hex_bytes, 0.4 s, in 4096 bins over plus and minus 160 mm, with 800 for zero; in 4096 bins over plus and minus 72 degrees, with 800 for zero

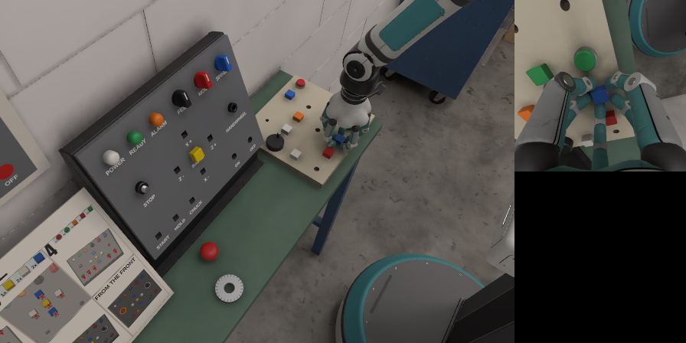R 238 815 660, 0 100 0, -31 0 -95, 29, tips 0 -23 147, 22 -7 147, 14 19 147, -13 18 147, -21 -7 147. Base. Camera 831, 3 83 56, 100 -4 0

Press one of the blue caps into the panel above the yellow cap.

800800800800800800F6C80085E7D578B8297CA7AD7987BF84F79D7C88708227BE800800800
